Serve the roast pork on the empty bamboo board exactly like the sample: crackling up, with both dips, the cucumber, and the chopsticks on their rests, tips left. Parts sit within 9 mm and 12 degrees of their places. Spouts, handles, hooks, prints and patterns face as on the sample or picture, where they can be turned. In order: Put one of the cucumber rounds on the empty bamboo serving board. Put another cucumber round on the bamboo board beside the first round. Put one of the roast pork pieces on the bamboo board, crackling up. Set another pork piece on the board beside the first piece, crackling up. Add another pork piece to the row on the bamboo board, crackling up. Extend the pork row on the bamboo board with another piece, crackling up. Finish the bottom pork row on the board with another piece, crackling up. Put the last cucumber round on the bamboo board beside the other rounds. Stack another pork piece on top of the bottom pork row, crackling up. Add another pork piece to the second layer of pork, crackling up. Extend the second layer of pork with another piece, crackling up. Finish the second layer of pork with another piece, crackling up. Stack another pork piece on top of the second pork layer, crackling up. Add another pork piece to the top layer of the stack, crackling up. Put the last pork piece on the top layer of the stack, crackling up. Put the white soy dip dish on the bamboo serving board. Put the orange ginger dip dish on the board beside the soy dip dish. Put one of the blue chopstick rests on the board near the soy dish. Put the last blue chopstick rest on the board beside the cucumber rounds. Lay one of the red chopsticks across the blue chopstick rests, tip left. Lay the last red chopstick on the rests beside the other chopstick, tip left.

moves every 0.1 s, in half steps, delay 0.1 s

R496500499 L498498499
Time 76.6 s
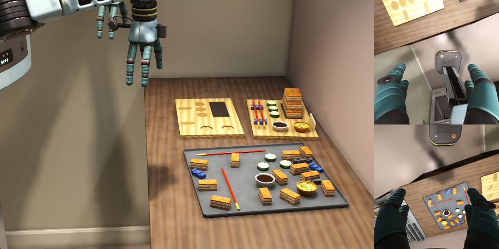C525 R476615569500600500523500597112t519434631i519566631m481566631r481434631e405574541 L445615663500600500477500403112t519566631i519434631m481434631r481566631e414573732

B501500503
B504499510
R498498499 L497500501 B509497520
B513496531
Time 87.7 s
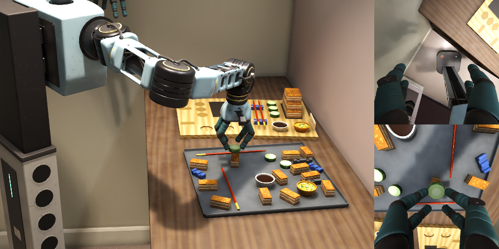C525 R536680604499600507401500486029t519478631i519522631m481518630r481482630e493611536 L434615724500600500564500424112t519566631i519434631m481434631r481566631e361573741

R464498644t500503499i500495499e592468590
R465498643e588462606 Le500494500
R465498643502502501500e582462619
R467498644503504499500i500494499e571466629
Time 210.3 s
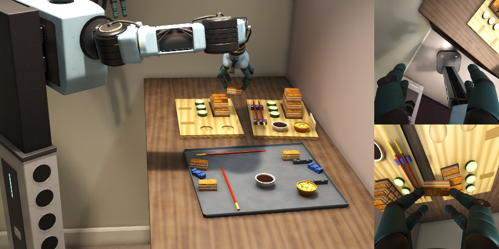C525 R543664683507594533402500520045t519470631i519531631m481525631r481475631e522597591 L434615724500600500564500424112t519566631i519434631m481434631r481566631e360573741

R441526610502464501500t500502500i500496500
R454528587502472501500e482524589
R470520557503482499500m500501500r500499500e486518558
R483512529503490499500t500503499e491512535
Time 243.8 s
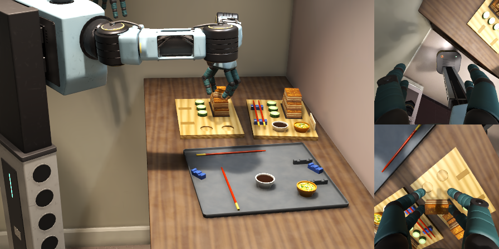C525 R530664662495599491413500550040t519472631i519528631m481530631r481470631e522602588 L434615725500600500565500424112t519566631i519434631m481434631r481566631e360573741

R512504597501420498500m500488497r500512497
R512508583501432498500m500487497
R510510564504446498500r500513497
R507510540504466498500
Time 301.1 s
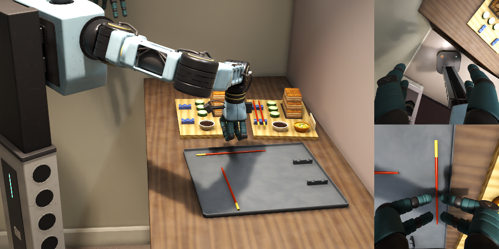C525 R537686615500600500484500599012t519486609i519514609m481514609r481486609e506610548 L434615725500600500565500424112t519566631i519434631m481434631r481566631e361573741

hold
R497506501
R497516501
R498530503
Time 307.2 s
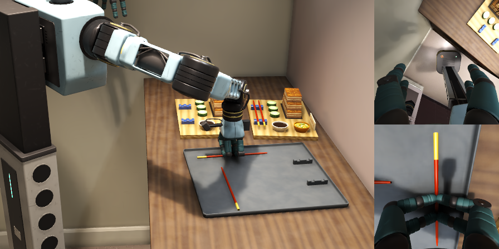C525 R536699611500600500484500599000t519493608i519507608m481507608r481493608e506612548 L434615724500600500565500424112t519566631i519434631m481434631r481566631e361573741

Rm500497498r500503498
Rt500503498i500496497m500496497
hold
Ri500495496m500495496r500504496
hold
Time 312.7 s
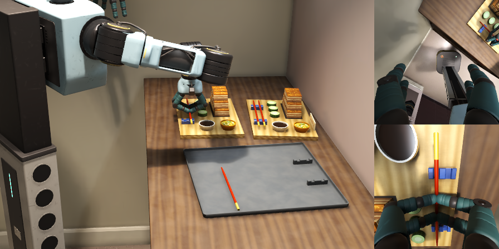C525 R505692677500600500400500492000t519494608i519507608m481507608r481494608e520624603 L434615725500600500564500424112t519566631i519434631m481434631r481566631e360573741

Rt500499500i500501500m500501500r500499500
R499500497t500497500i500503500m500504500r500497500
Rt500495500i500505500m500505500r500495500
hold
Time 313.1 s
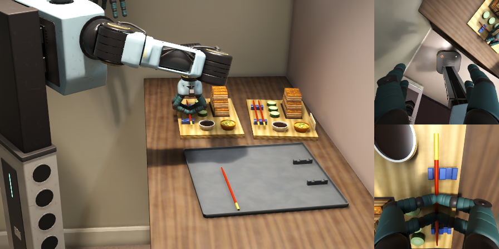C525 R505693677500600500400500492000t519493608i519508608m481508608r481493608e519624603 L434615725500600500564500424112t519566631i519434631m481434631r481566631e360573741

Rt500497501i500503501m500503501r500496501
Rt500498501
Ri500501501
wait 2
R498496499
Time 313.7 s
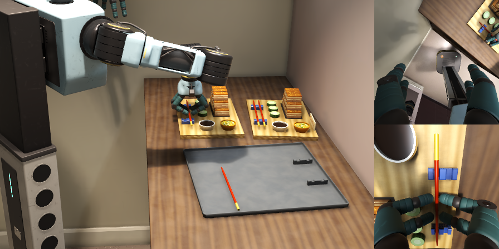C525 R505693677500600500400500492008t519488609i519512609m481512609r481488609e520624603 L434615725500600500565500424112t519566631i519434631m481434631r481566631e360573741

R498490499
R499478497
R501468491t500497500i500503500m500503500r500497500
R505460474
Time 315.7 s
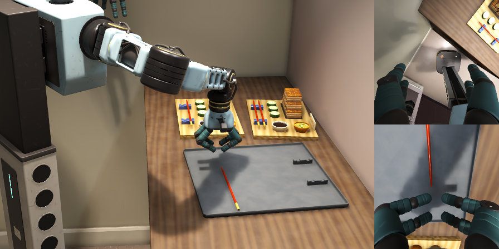C525 R525685592500600500401500488014t519485609i519515609m481515609r481485609e489602534 L434615724500600500565500424112t519566631i519434631m481434631r481566631e361573741

R530516369
R525522387
R518524408498498499500
R511518440
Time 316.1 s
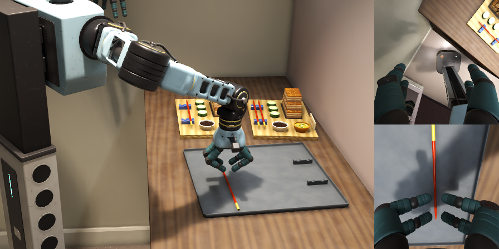C525 R531688570499600500401499487014t519485609i519515609m481515609r481485609e478598529 L434615724500600500565500424112t519566631i519434631m481434631r481566631e361573741

R505510467
hold
hold
hold
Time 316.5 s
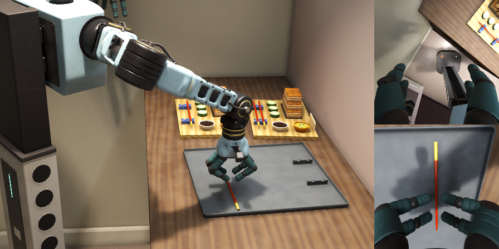C525 R532690564500600500401500486014t519485609i519515609m481515609r481485609e476597528 L434615724500600500565500424112t519566631i519434631m481434631r481566631e361573741

hold
hold
hold
R496498502
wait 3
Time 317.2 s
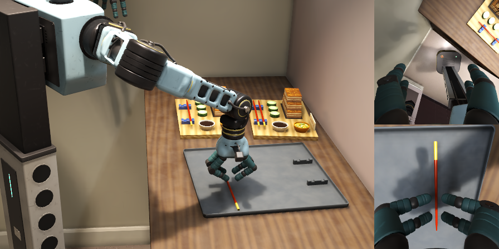C525 R532690565500600500401500486014t519485609i519515609m481515609r481485609e476597528 L434615724500600500564500424112t519566631i519434631m481434631r481566631e361573741

R498506499
R498514499
R498524499501500498500e504510501
R498530499
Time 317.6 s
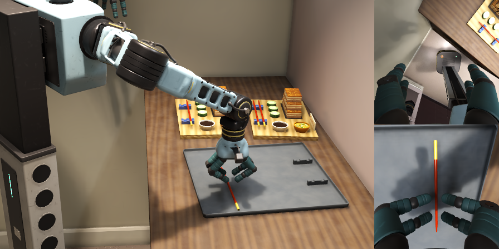C525 R532692565500600500401500486014t519485609i519515609m481515609r481485609e477597528 L434615724500600500564500424112t519566631i519434631m481434631r481566631e361573741

R498532499
R498532499
R498526499
R498520499
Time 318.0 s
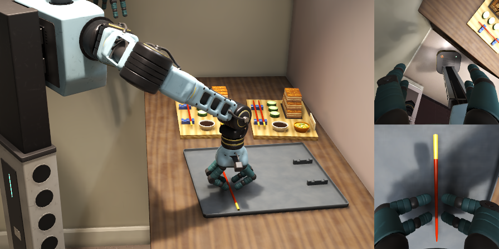C525 R532698564500600500401500486014t519485609i519515609m481515609r481485609e479599529 L434615724500600500564500424112t519566631i519434631m481434631r481566631e361573741

R498512499
hold
hold
hold
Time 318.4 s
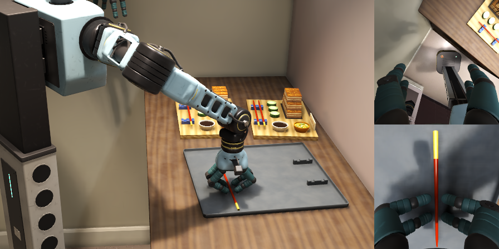C525 R532699564500600500401500486014t519485609i519515609m481515609r481485609e480600530 L434615724500600500564500424112t519566631i519434631m481434631r481566631e361573741

R497500501t500505501i500496501m500496501r500505501
R497496501
Rt500505500i500495500m500495500r500505500
Rt500505500i500495500m500495500r500505500
Rt500505500i500495500m500495500r500505500
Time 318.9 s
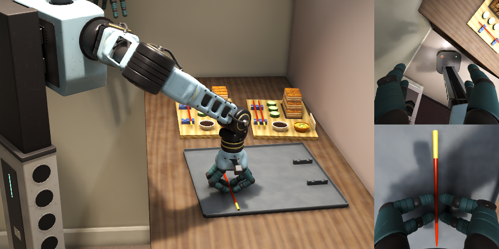C525 R532699564500600500401500486006t519489609i519511609m481511609r481489609e480600530 L434615724500600500564500424112t519566631i519434631m481434631r481566631e361573741

Rt500505500i500495500m500495500r500505500
Rt500500499i500499499m500499499r500501499
Rt500502498i500496497m500497497r500503497
R498500499t500502497
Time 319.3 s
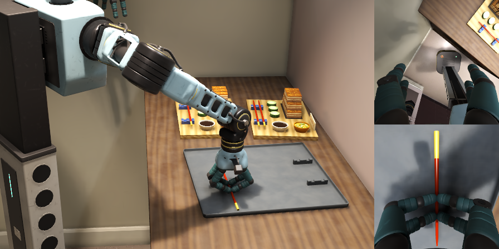C525 R532699564500600500401500486000t519493610i519508610m481508610r481493610e480600530 L434615724500600500564500424112t519566631i519434631m481434631r481566631e361573741

Rt500503498i500496497m500496497r500504497
Rt500503499m500497499r500503499
Ri500496497m500496498r500504498
Rt500504498i500495497m500495498
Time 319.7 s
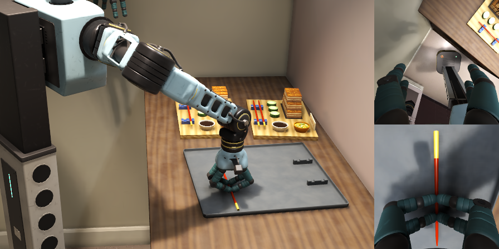C525 R532699564500600500401500486000t519494608i519507608m481507608r481493608e480600530 L434615724500600500564500424112t519566631i519434631m481434631r481566631e361573741

Rm500495497r500505497
Rt500504497i500494496m500494496r500506496
hold
R498496499t500505496i500492494m500493495r500507495
R498492499
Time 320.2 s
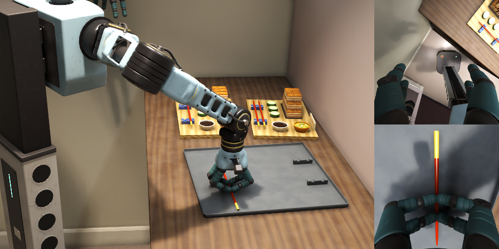C525 R532699564500600500401500486000t519494609i519507609m481507608r481494609e480600530 L434615724500600500564500424112t519566631i519434631m481434631r481566631e361573741

R498484499i500491493m500492494r500508494
R497476501t500506495m500491494r500509494
R497470501
R497468501t500507495i500490492m500490493r500510493
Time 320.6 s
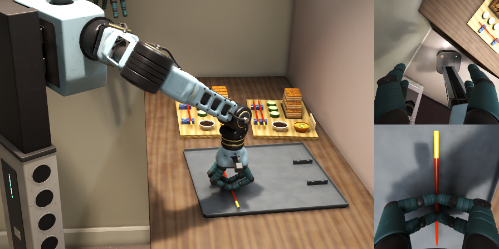C525 R532697564500600500401500486000t519494609i519507609m481507608r481494609e479599529 L434615724500600500565500424112t519566631i519434631m481434631r481566631e361573741

R497472501
R497478501t500508494i500488491m500489491r500511491
R498486499
Rt500508493i500488490m500488490r500512490
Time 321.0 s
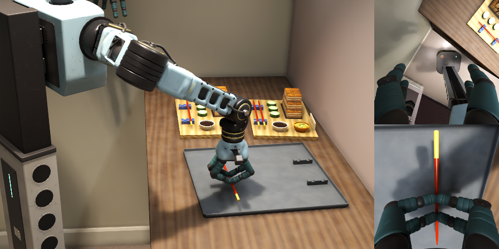C525 R532692564500600500401500486000t519494609i519507609m481507609r481494609e477598528 L434615724500600500565500424112t519566631i519434631m481434631r481566631e361573741

hold
hold
R497496501
R497490501
R496480502
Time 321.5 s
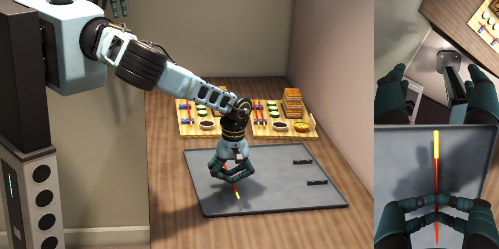C525 R532691564500600500401500486000t519494609i519507609m481507609r481494609e476597528 L434615724500600500564500424112t519566631i519434631m481434631r481566631e361573741

R496470507
R490464522e489502495
R486464543501502498500
R477474574501502496500
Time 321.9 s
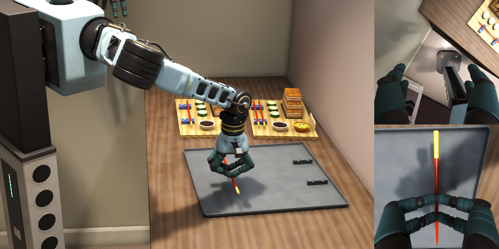C525 R532687566500600500401500486000t519494609i519507609m481507609r481494609e475597528 L434615724500600500564500424112t519566631i519434631m481434631r481566631e361573741

R471486601501502496500
R464496623501502496500
R461498635501502496500
R457500640502502494500
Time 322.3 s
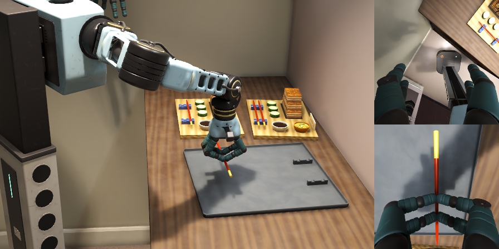C525 R527683582503600500401503487000t519494609i519507609m481507609r481494609e479598529 L434615724500600500565500424112t519566631i519434631m481434631r481566631e361573741

R458498643502502494500
R457498640504502493500
R457498640503502495500
R457500640503502495500
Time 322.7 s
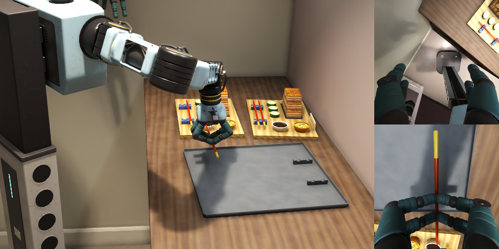C525 R520683607507600500401507489000t519494609i519507609m481507609r481494609e496604538 L434615724500600500564500424112t519566631i519434631m481434631r481566631e361573741

R458498643502502494500
R458498643503504492500e585546631
R458498643e572538644
R459498641503502492500e557532653
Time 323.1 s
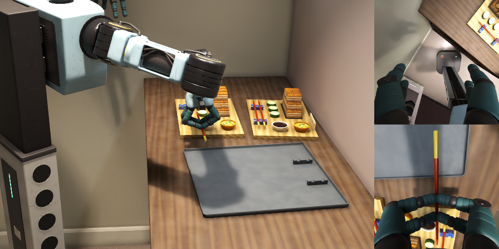C525 R513683633510599501401510490000t519494609i519507609m481507609r481494609e513614558 L434615724500600500564500424112t519566631i519434631m481434631r481566631e361573741

R457498640502502494500
R457502637502502494500
R460504629502502494500
R465508611
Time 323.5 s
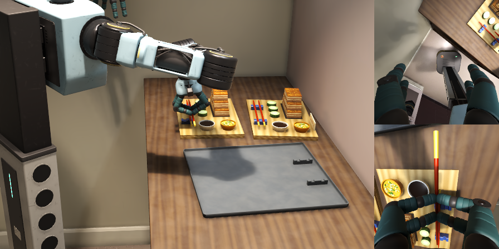C525 R506683658514599500401514492000t519494609i519507609m481507609r481494609e521619586 L434615725500600500564500424112t519566631i519434631m481434631r481566631e361573741

R473510588503500495500
R482510555
R490508529
hold
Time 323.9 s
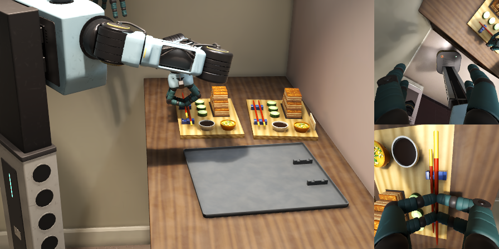C525 R501685676517598500402517493000t519494609i519507609m481507609r481494609e520623604 L434615725500600500564500424112t519566631i519434631m481434631r481566631e360573741

hold
R501500498
hold
hold
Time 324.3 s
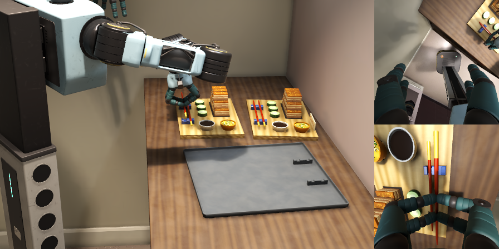C525 R501686677517598501402517492000t519494609i519507609m481507609r481494609e519623606 L434615725500600500564500424112t519566631i519434631m481434631r481566631e360573741

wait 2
R501500496
hold
R501500496
hold
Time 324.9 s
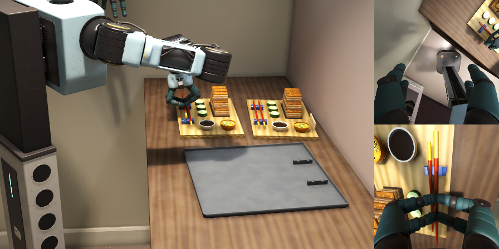C525 R501686677517598501402517492000t519494609i519507609m481507609r481494609e519623605 L434615725500600500565500424112t519566631i519434631m481434631r481566631e360573741

R499498497
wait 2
R498510499500502500500
R498524499
R496534499
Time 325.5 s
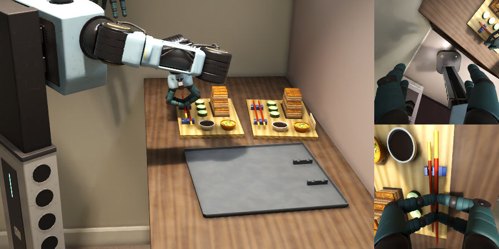C525 R501687677517598501402517493000t519494609i519507609m481507609r481494609e519623605 L434615725500600500564500424112t519566631i519434631m481434631r481566631e360573741

R498536499
R498528499
R499518497t500506495i500490492m500490492r500509492
Rt500502499i500497498m500497498r500503498
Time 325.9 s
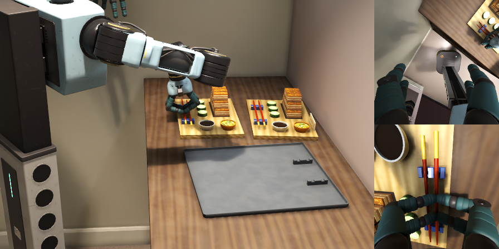C525 R501693677517598501402517493000t519494609i519507609m481507609r481494609e518626606 L434615725500600500564500424112t519566631i519434631m481434631r481566631e360573741

Rt500499500i500501500m500501500r500499500
Rt500496500i500504500m500504500r500497500
Rt500494500i500506500m500506500r500494500
Ri500505500m500505500
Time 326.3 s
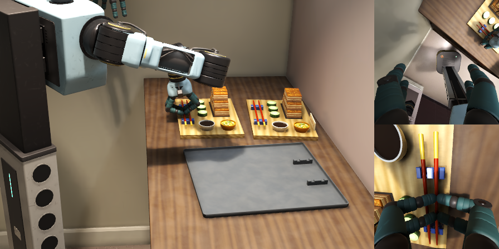C525 R501693677517598501402517493001t519492609i519509609m481509609r481492609e518626606 L434615725500600500564500424112t519566631i519434631m481434631r481566631e360573741

hold
hold
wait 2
R498496499
R498488499
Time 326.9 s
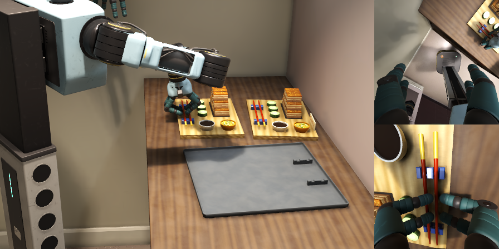C525 R501693677517598501402517493009t519488609i519513609m481513609r481488609e518626606 L434615725500600500564500424112t519566631i519434631m481434631r481566631e360573741

R499470497
R499448497t500494500i500506500m500506500r500494500
R498420496t500485503i500515503m500515503r500485503
R492398494499500504500t500483505i500517505m500517505r500483505e512454496
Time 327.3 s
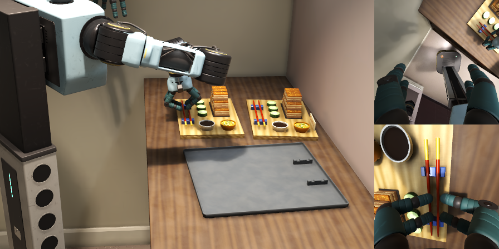C525 R501687677517598501402517493014t519485609i519515609m481515609r481485609e519625606 L434615725500600500564500424112t519566631i519434631m481434631r481566631e360573741

R477386487498500511500
R463384480498500518500
R453400473498500521500
R451420472497500522500
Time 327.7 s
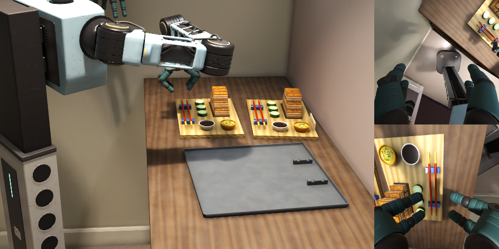C525 R496667675511599501401511493043t519470614i519529614m481529614r481471614e521617604 L434615725500600500565500424112t519566631i519434631m481434631r481566631e360573741

R462448477498500518500
R476470486498500513500
R488488492
hold
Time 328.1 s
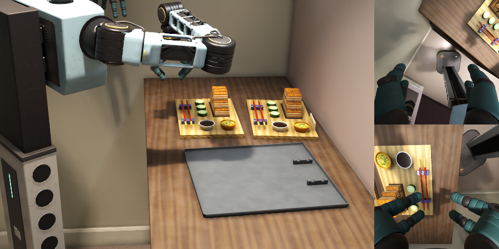C525 R490658672501600501400501493044t519470614i519530614m481530614r481470614e521614603 L434615725500600500565500424112t519566631i519434631m481434631r481566631e360573741

hold
hold
hold
hold
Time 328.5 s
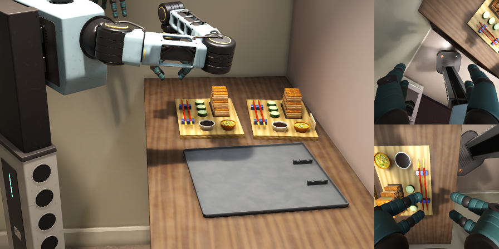C525 R490658672500600500400500493044t519470614i519530614m481530614r481470614e522614603 L434615725500600500564500424112t519566631i519434631m481434631r481566631e361573741

hold
hold
hold
hold
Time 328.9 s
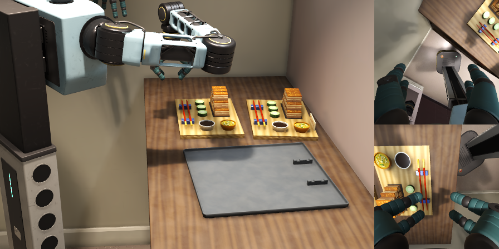C525 R490658672500600500400500493044t519470614i519530614m481530614r481470614e521614603 L434615725500600500564500424112t519566631i519434631m481434631r481566631e360573741

done
